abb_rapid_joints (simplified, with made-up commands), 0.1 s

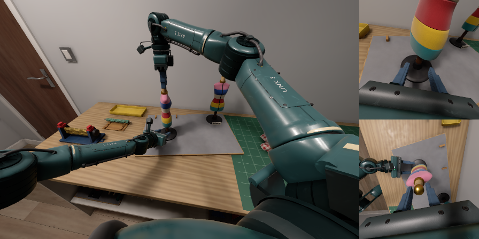R joints 111 22 -98 46 -76 103 143, 600 -221 323, 0 0 -100, 88 -47 0, 33. L joints 82 -2 -118 69 6 -21 -84, 570 -186 64, 57 -67 -47, -77 -64 -1, 49. Torso joints 404. Base. Head -28 38. Camera 106 -40 525, 70 -37 -61, -47 -89 0
T_ROB_R: MoveAbsJ [110.6,21.8,-98.3,46.3,-75.7,103.0,142.8], v10, fine, tool0;
T_ROB_R: g_MoveTo 32.7;
T_ROB_L: MoveAbsJ [81.6,-2.0,-117.6,69.4,5.6,-20.7,-83.6], v10, fine, tool0;
T_ROB_L: g_MoveTo 48.6;
Set_torso [403.7];
Set_base [0.0,0.0,0.0];
Set_head [-27.7,37.7];

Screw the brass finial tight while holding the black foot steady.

T_ROB_R: MoveAbsJ [110.0,21.8,-96.7,46.3,-77.0,103.6,115.0], v80, fine, tool0;
T_ROB_L: MoveAbsJ [79.6,-5.8,-118.2,61.7,6.0,-17.3,-83.8], v400, fine, tool0;
Set_base [0.0,-0.1,0.0];
